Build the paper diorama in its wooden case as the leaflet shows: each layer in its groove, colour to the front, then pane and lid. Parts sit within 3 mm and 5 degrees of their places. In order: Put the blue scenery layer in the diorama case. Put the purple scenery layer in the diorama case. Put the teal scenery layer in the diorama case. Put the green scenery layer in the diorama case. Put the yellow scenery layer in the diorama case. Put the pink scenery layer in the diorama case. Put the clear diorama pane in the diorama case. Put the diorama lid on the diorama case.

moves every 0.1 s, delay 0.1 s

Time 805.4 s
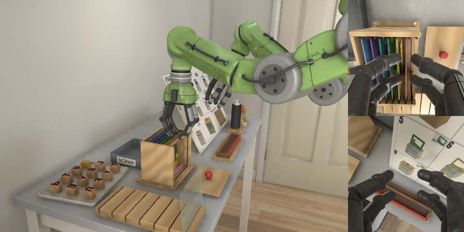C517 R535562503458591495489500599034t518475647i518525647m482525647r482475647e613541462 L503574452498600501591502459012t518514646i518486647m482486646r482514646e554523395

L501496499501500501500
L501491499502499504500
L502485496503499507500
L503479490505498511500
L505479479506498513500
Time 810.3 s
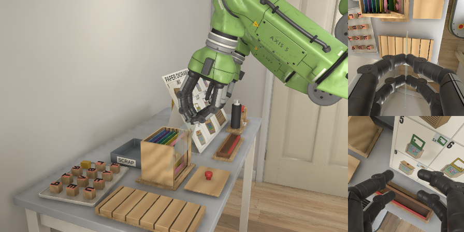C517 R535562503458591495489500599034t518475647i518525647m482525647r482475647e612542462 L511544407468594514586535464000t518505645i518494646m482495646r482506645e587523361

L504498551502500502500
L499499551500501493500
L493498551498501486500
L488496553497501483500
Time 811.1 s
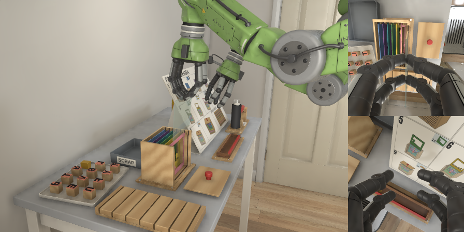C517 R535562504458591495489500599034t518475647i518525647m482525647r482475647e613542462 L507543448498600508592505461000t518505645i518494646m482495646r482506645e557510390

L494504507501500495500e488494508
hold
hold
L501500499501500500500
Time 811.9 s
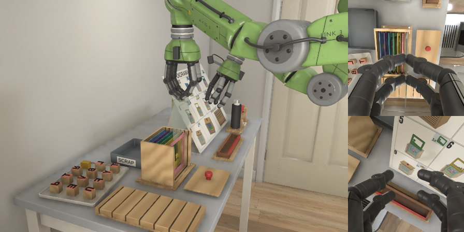C517 R535562503458591495489500599034t518475647i518525647m482525647r482475647e613542462 L505545450503600509592501461000t518505645i518494646m482495646r482506645e554509392

L501511497
L500509496
L500509497500500501500
L501511500498500501500
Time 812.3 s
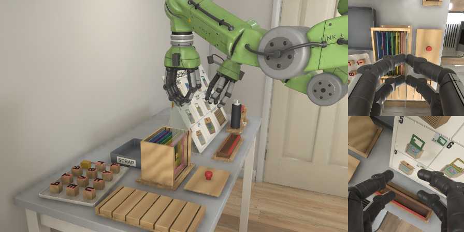C517 R535562503458591495489500599034t518475647i518525647m482525647r482475647e613542462 L505549449502600509592501461000t518505645i518494646m482495645r482506645e555512392

L503518503496500502500
L504529504494500502500t500470478i500545460m500544462r500458465
L504545501495500501500t500469478i500545462
L506562500495500499500
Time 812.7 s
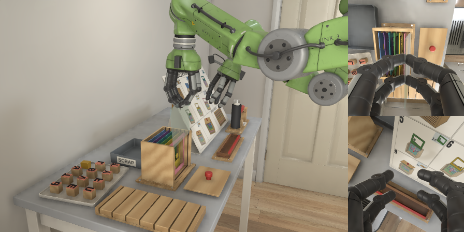C517 R536561503458590495489500599034t518475647i518525647m482525647r482475647e612541462 L505551451496600505592505461000t518503643i518493645m482493645r482504643e554513394

L497501501500500500500
L492476502t500476484i500548461r500462470
hold
Lt500474482i500548459m500548460r500461468
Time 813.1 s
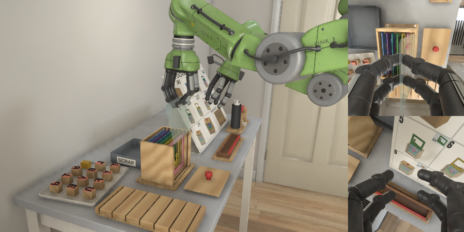C517 R534562504458591495489500599034t518475647i518525647m482525647r482475647e612542462 L503553453497600505592505460000t519501642i518491647m482491647r482502643e554514394

hold
L504497497
L502494498
L500490499
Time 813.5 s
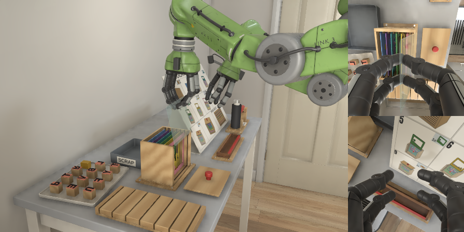C517 R535562503458590495489500599034t518475647i518525647m482525647r482475647e613542462 L504551452496600505592505461000t519501642i518491647m482491647r482502643e554514394

L500487498498500499500
L502485496497499498500
L504487495497499497500
L504490494497499498500
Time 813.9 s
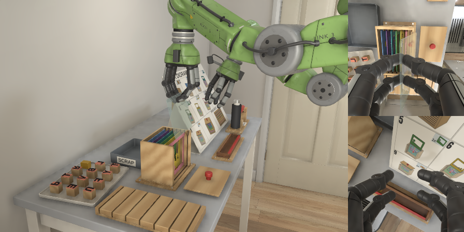C517 R535562504458591495489500599034t518475647i518525647m482525647r482475647e612542462 L504546451499600502592502461000t519501642i518491647m482491647r482502643e554509395

L503494496
L502497498499500499500
hold
hold
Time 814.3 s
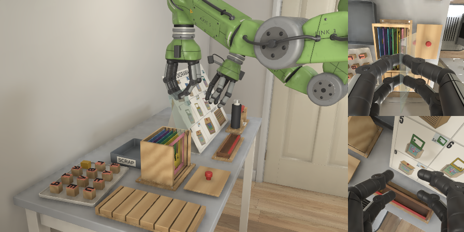C517 R535562503458591495489500599034t518475647i518525647m482525647r482475647e613542462 L505544450500600500592500461000t519501642i518491647m482491647r482502643e554507395

hold
hold
L501499498
L501499497
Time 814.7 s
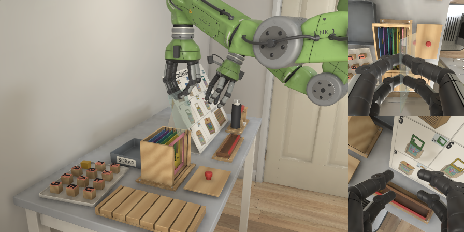C517 R535562503458591495489500599034t518475647i518525647m482525647r482475647e612542462 L505545450500600500592500461000t519501642i518491647m482491647r482502643e553507396

hold
Lt500473481m500548461r500461467
hold
hold
L501501499502500502500
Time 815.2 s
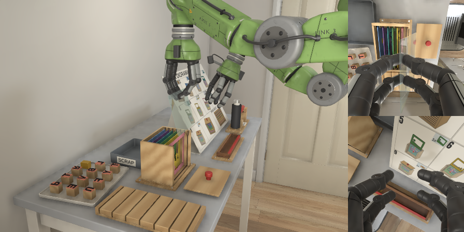C517 R535562503458591495489500599034t518475647i518525647m482525647r482475647e613542462 L505545450500600500592500461000t519500642i518491647m482491647r482502643e553507395

L502501498504500504500
L503502498505500506500e510512490
L503502498506500507500
L503503498507500508500
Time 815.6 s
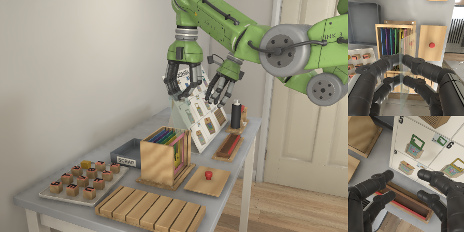C517 R535562503458591495489500599034t518475647i518525647m482525647r482475647e612542462 L505545450493600507592509462000t519500642i518491647m482491647r482502643e557511392

L503503498508500508500
L503503498507500508500
L503503499507500507500
L503502499506500506500
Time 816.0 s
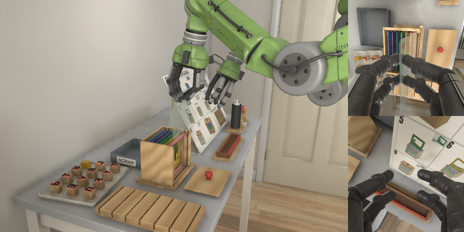C517 R535562503458591495489500599034t518475647i518525647m482525647r482475647e612542462 L506547450482597517590524463000t519500642i518491647m482491647r482502643e562519386

L502501499504500505500
hold
L501500499
hold
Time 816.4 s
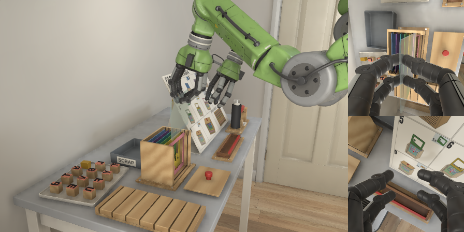C517 R535562503458591495489500599034t518475647i518525647m482525647r482475647e612542462 L506547450477595520589529464000t519500642i518491647m482491647r482502643e564522384

hold
L501505498500501500500
L501510498
L501512497
L500510496
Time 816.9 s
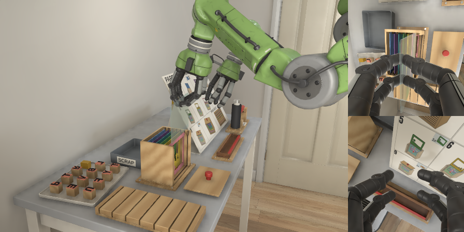C517 R535562503458591495489500599034t518475647i518525647m482525647r482475647e612542462 L506551449478595520589529464000t519500642i518491647m482491647r482502643e565523383

L500509497
L501509500499500501500t500473480i500548460m500547461
L502510501497500502500
L502510502497500502500
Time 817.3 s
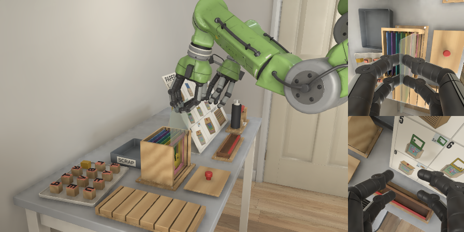C517 R535562503458591495489500599034t518475647i518525647m482525647r482475647e612542462 L506554449477595519588529463000t519500642i518491647m482491647r482502643e566525382

L502510502497500501500
L503510502497500501500
L502507501
hold
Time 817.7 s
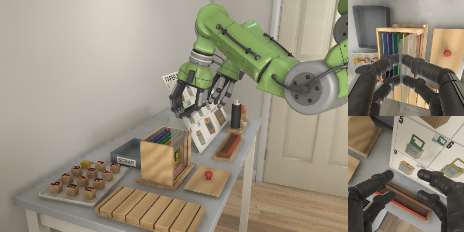C517 R535562503458591495489500599034t518475647i518525647m482525647r482475647e612542462 L507559450475596515588529462000t519500642i518491647m482491647r482502643e566526383

hold
hold
L501507499499501500500
L501517500
L501526500499501501500
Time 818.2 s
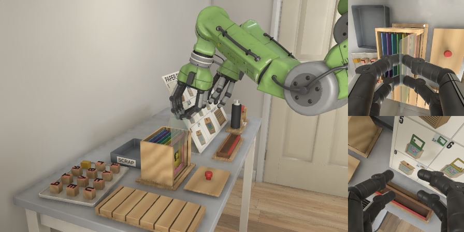C517 R535562503458591495489500599034t518475647i518525647m482525647r482475647e612542462 L507560450475596515588529462000t519500642i518491647m482491647r482502643e566526383

L501530500
L501527499499500501500
L501521499
L501511499
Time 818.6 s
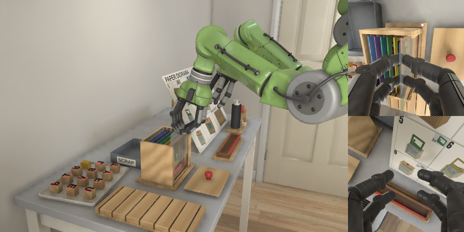C517 R535562503458591495489500599034t518475647i518525647m482525647r482475647e612542462 L507572451475596513587528460000t519500642i518491647m482491647r482502643e567530382

hold
hold
L501500499t500478485i500539473m500539474r500468477
Lt500492496i500515494m500515494r500488494
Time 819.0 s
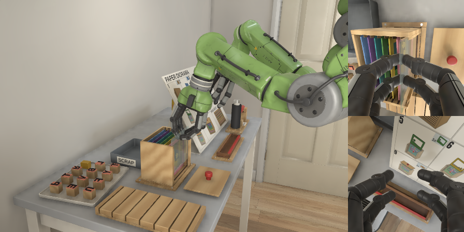C517 R535562503458591495489500599034t518475647i518525647m482525647r482475647e612542462 L507575451474596513587529460000t519500642i518491647m482491647r482502643e568531382

Lt500501500i500499500m500499500r500501500
Lt500501500
Lt500502500i500499499m500499499r500502500
Lt500502500i500499499m500499499r500502500
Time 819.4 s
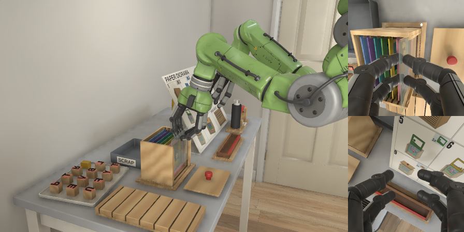C517 R535562503458591495489500599034t518475647i518525647m482525647r482475647e612542462 L507575451474596513587529460000t519503642i518488648m482489648r482504644e568531382

Lt500507501i500495499m500494499r500506501
Lt500518503i500489499m500488499r500514502
Lr500515502
Lt500511502m500493500r500512502
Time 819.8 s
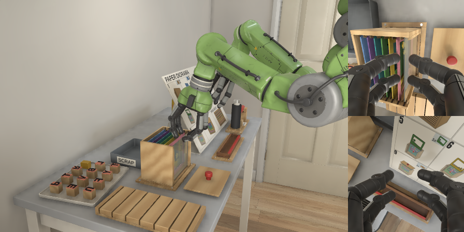C517 R535562503458591495489500599034t518475647i518525647m482525647r482475647e612542462 L507575451474596513587529460023t519518645i518479647m482479646r482516645e568531382

Lt500504501i500498500
Lt500502501
hold
Lr500501500
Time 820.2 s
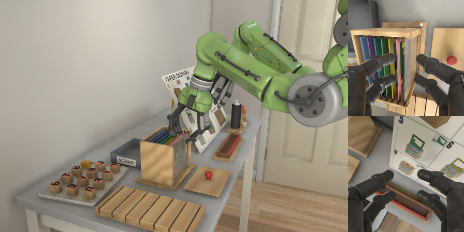C517 R535562503458591495489500599034t518475647i518525647m482525647r482475647e612542462 L507575451474596513587529460029t519523646i518477647m482477646r482522646e568531382

R501500498
R499501491
R497502482 L501497499
R495503470 L501490499
R493505460 L500482497
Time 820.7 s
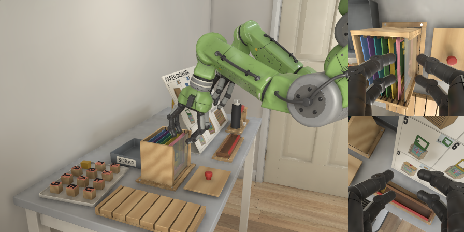C517 R534563499458591495489500599034t518475647i518525647m482525647r482475647e615542460 L507574451474596513587529460029t519523646i518477647m482477646r482523646e568530382

R492507453 L495475490e499491498
R492507451 L489474480501500501500e500491494
R492507450500499500500 L481481468501500502500e502495488
R491508449 L476490458500499503500
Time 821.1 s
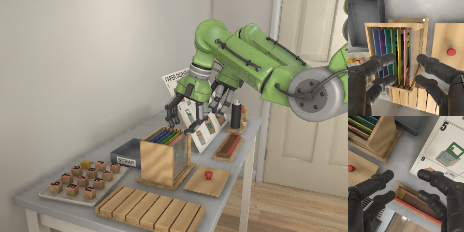C517 R530566480458591496489500599034t518475647i518525647m482525647r482475647e622541457 L504565445473595514587530461029t519523646i518477647m482477646r482523646e568528379

R490508449 L473494454500499503500
R490508450 L472495454501499503500
R491507450499499501500 L472495455501499504500
R492508451 L473495455500499504500
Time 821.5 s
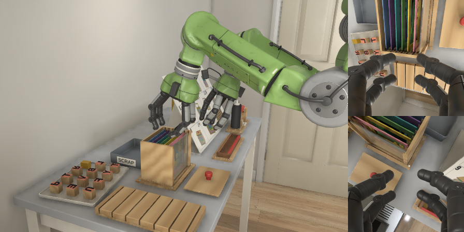C517 R526569459459591496488499599034t518475647i518525647m482525647r482475647e623542459 L492562427470594516586534462029t519523646i518477647m482477646r482523646e570528373

R492514454 L475495457500499503500
R493521460 L478495461500499503500
R496530473 L483496471
R499535486 L489497481499500502500
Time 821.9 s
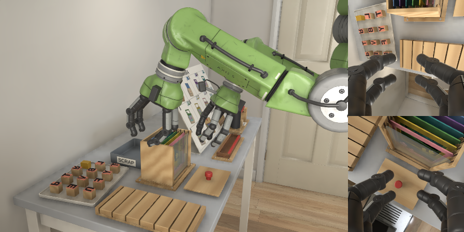C517 R522576441458591495488499599034t518475647i518525647m482525647r482475647e620542459 L481560410466592516585538463029t519523646i518477647m482477646r482523646e569528371

R500530496 L495498491
R501520500
R501510501
hold
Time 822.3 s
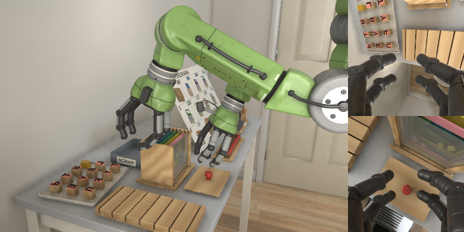C517 R522587439458591495488500599034t518475647i518525647m482525647r482475647e622542460 L479560406465592516584539463029t519523646i518477647m482477646r482523646e569528371

R501500501
hold
hold
hold
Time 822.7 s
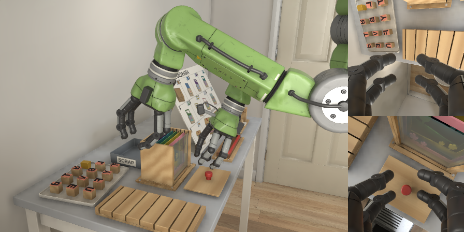C517 R522588439458591495487500599034t518475647i518525647m482525647r482475647e622542460 L479560406464592516584539463029t519523646i518477647m482477646r482523646e569528371

hold
L502499501
hold
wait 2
R500506499e499507500 Le499505500
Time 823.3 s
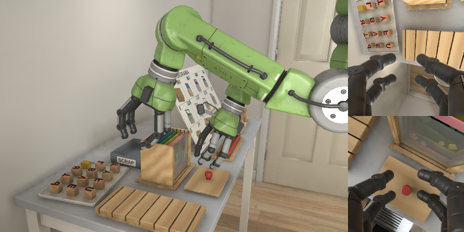C517 R522588439458591495487500599034t518475647i518525647m482525647r482475647e622542460 L479560407464592515584539463029t519523646i518477647m482477646r482523646e569528371

R500512499
R500516499
R499516499
R501516500500499500500
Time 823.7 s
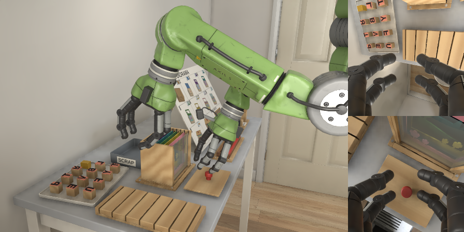C517 R521593438458591495488500599034t518475647i518525647m482525647r482475647e622544460 L479559407464592516584539463029t519523646i518477647m482477646r482523646e568530371

R502512500
R501507500
hold
hold
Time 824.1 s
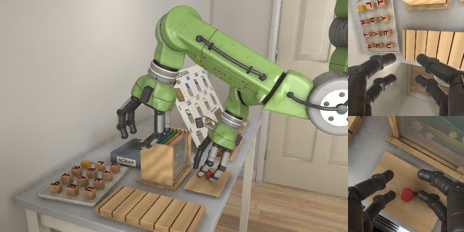C517 R521598438458591494487500599034t518475647i518525647m482525647r482475647e622544460 L479560407464592516584539463029t519523646i518477647m482477646r482523646e569530371

hold
Rt500505500i500495500m500495500r500505500
hold
Rt500505500i500495500m500495500r500505500
Rt500505500i500495500m500495500r500505500
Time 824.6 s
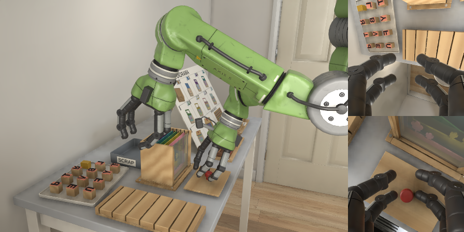C517 R521598438458591494487500599025t518480647i518521647m482521647r482479647e622544460 L479560407464592516584539463029t519523646i518477647m482477646r482523646e569530371

Rt500505500i500495500m500495500r500505500
Rt500505500i500495500m500495500r500505500
Rt500505500i500495500m500499500r500505500
Rt500505500i500495500r500500499
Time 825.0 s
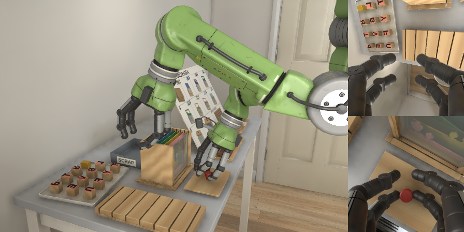C517 R521598438458591494487500599014t518486647i518516647m482518647r482483647e622544460 L479560407464592516584539463029t519523646i518477647m482477646r482523646e569530371

Rt500505500i500495500r500500499
Rt500505500i500494500
Rt500505500i500494500
Rt500505500i500494500
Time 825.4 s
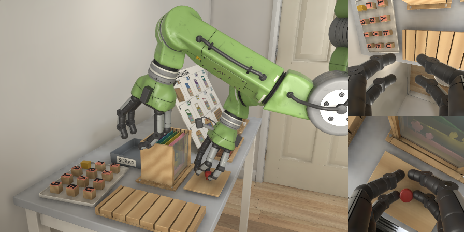C517 R521598438458591494487500599001t518492647i518509647m482518647r482482647e622544460 L479560407464592516584539463029t519523646i518477647m482477646r482523646e568530371

Rt500502499i500497498m500495498r500503499
Rt500506497i500491495m500488496r500511497
Rt500502498i500496497m500493498r500506498
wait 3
R501491500
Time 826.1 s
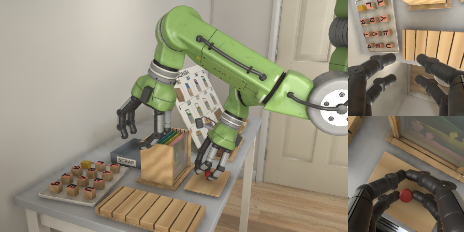C517 R521598438458591494487500599000t518494646i518507646m482517647r482483646e622544460 L479560407464592516584539463029t519523646i518477647m482477646r482523646e569530371

R501480500
R501466500
R501457501
R500449501
